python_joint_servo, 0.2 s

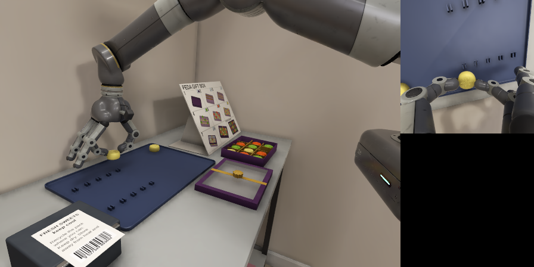R joints 1 62 -7 56 -11 72 -94, 788 -49 884, 2 3 -100, 41 91 4, 30, tips 0 -29 158, 30 108 170, 0 25 160, -30 107 170. Torso joints 774. Base. Camera 328 464 1156, 32 -90 -29, -94 -35 6
arm.servo_j([0.026, 1.078, -0.114, 0.981, -0.199, 1.263, -1.644])
arm.gripper.move(0.030)
arm.move_thumb(0.000, -0.029, 0.158)
arm.move_index(0.030, 0.108, 0.170)
arm.move_middle(0.000, 0.025, 0.160)
arm.move_ring(-0.030, 0.107, 0.170)
torso.move(0.774)
base.move(0.000, 0.000, 0.000)

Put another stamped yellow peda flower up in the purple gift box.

arm.servo_j([0.074, 0.963, -0.115, 1.179, -0.158, 1.168, -1.688])
arm.gripper.move(0.015)
arm.move_thumb(0.000, -0.026, 0.156)
arm.move_index(0.030, 0.107, 0.170)
arm.move_middle(0.000, 0.021, 0.159)
arm.move_ring(-0.030, 0.106, 0.170)
torso.move(0.773)
